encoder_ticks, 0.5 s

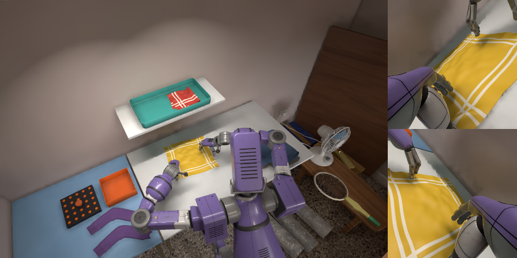R joints 136 27 -96 100 73 -54 40, 576 43 59, 3 2 -100, 75 66 4, 85, tips 15 -3 124, 21 97 125, 4 97 125, -13 98 122. L joints 108 81 -72 128 63 -57 38, 504 267 28, 7 -2 -100, -96 25 -7, 85, tips 15 3 124, 21 -97 125, 4 -97 125, -12 -98 122. Torso joints 239. Base. Camera -324 347 1329, 65 -16 -74, -27 -96 -3
3595,2354,950,3186,2881,1437,2499,85,15,-3,124,21,97,125,4,97,125,-13,98,122,3278,2975,1234,3501,2769,1403,2481,85,15,3,124,21,-97,125,4,-97,125,-12,-98,122,239,0,0,2048

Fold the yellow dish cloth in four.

3620,2340,929,3205,2828,1389,2649,85,15,-3,124,21,97,125,4,97,125,-13,97,121,3287,2967,1241,3500,2776,1373,2492,86,15,4,125,21,-97,125,4,-98,125,-12,-98,122,239,0,0,2048
